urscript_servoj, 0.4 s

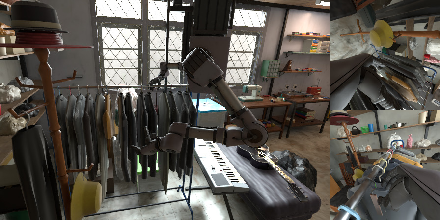R joints 2 74 68 133 -83 -36, 383 -548 1329, -21 66 -73, 92 37 7, 28, tips 15 26 124, 22 68 125, 5 68 125, -11 40 66, -27 37 59. L joints -49 14 137 52 -29 100, 296 185 1243, 64 -76 15, -46 -21 86, 96, tips 15 12 123, 26 -105 124, 5 -106 125, -16 -106 122, -40 -102 103. Torso joints 805. Base. Camera 37 1026 1702, 15 -93 -33, -98 -17 3
servoj([0.0318, 1.2993, 1.1805, 2.3144, -1.4461, -0.6293]) # right
rq_move(181) # right
set_thumb([0.015, 0.026, 0.124]) # right
set_index([0.022, 0.068, 0.125]) # right
set_middle([0.005, 0.068, 0.125]) # right
set_ring([-0.011, 0.040, 0.066]) # right
set_little([-0.027, 0.037, 0.059]) # right
servoj([-0.8585, 0.2359, 2.3918, 0.9079, -0.5102, 1.7494]) # left
rq_move(0) # left
set_thumb([0.015, 0.012, 0.123]) # left
set_index([0.026, -0.105, 0.124]) # left
set_middle([0.005, -0.106, 0.125]) # left
set_ring([-0.016, -0.106, 0.122]) # left
set_little([-0.040, -0.102, 0.103]) # left
set_torso([0.805])
set_base([0.000, 0.000, 0.0000])

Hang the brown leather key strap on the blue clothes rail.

servoj([0.2512, 1.3391, 1.1230, 2.2056, -1.5745, -0.5521]) # right
rq_move(161) # right
set_thumb([0.015, 0.022, 0.124]) # right
set_index([0.022, 0.072, 0.125]) # right
set_middle([0.005, 0.073, 0.125]) # right
servoj([-0.8585, 0.2368, 2.3920, 0.9079, -0.5099, 1.7499]) # left
set_base([0.000, 0.000, 0.0003])
